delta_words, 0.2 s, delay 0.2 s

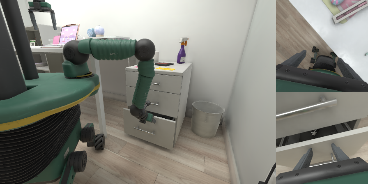R 81 496 764, 35 67 65, 88 1 -47, 66. L -626 -123 932, 0 100 0, 99 0 12, 110. Base. Camera 747, 0 34 94, 100 0 0

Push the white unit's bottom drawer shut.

R right 26 away 48 tipaway 0 L right 0 tipaway 0 B500500500
